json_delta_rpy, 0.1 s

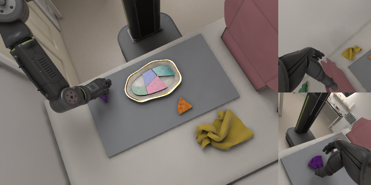R 417 -390 48, 0 0 -100, -36 93 0, 56, tips 12 5 104, 20 73 105, 6 74 105, -8 34 55, -18 33 50. L 558 110 402, 0 0 -100, -100 0 0, 81, tips 13 10 103, 18 -89 104, 3 -90 105, -11 -90 102, -24 -88 86. Base. Camera 715 -275 813, -28 2 -96, 41 91 -10

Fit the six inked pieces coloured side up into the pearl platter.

{"right": {"position": {"x": 0.0, "y": 0.1, "z": -3.0}, "grip": 0.70}}
